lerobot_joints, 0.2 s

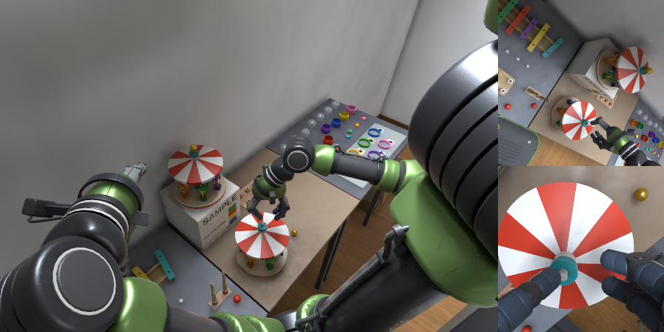R joints -27 -2 98 17 -60 153, 452 5 197, -2 -1 -100, -63 -78 2, 31, tips 0 -25 145, 12 23 146, -12 23 147. L joints 51 12 135 86 -107 130, 438 369 561, 52 -27 -81, 44 -73 52, 126, tips 0 75 145, 12 -74 147, -12 -74 147. Torso joints 808. Base. Camera 123 457 934, 48 -53 -70, -75 -67 0
{"right_j1.pos": -27.4, "right_j2.pos": -1.7, "right_j3.pos": 97.6, "right_j4.pos": 17.3, "right_j5.pos": -60.4, "right_j6.pos": 152.7, "right_grip.pos": 24, "right_thumb_x.pos": 0.0, "right_thumb_y.pos": -24.5, "right_thumb_z.pos": 145.4, "right_index_x.pos": 11.5, "right_index_y.pos": 23.4, "right_index_z.pos": 146.5, "right_middle_x.pos": -11.5, "right_middle_y.pos": 23.3, "right_middle_z.pos": 146.7, "left_j1.pos": 51.1, "left_j2.pos": 11.8, "left_j3.pos": 135.1, "left_j4.pos": 85.9, "left_j5.pos": -107.1, "left_j6.pos": 129.6, "left_grip.pos": 100, "left_thumb_x.pos": 0.0, "left_thumb_y.pos": 75.2, "left_thumb_z.pos": 145.4, "left_index_x.pos": 11.5, "left_index_y.pos": -74.1, "left_index_z.pos": 146.5, "left_middle_x.pos": -11.5, "left_middle_y.pos": -74.1, "left_middle_z.pos": 146.5, "t1.pos": 808.0, "forward.pos": 0.0, "left.pos": 0.0, "turn_left.pos": 0.0}

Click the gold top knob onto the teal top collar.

{"right_j1.pos": -15.4, "right_j2.pos": -9.6, "right_j3.pos": 100.7, "right_j4.pos": 30.5, "right_j5.pos": -56.6, "right_j6.pos": 137.0, "right_grip.pos": 24, "right_thumb_x.pos": 0.0, "right_thumb_y.pos": -24.0, "right_thumb_z.pos": 145.3, "right_index_x.pos": 11.5, "right_index_y.pos": 23.4, "right_index_z.pos": 146.4, "right_middle_x.pos": -11.5, "right_middle_y.pos": 23.5, "right_middle_z.pos": 146.7, "left_j1.pos": 51.1, "left_j2.pos": 11.8, "left_j3.pos": 135.2, "left_j4.pos": 85.9, "left_j5.pos": -107.1, "left_j6.pos": 129.7, "left_grip.pos": 100, "left_thumb_x.pos": 0.0, "left_thumb_y.pos": 75.2, "left_thumb_z.pos": 145.4, "left_index_x.pos": 11.5, "left_index_y.pos": -74.1, "left_index_z.pos": 146.5, "left_middle_x.pos": -11.5, "left_middle_y.pos": -74.1, "left_middle_z.pos": 146.5, "t1.pos": 807.9, "forward.pos": -0.1, "left.pos": 0.0, "turn_left.pos": 0.0}
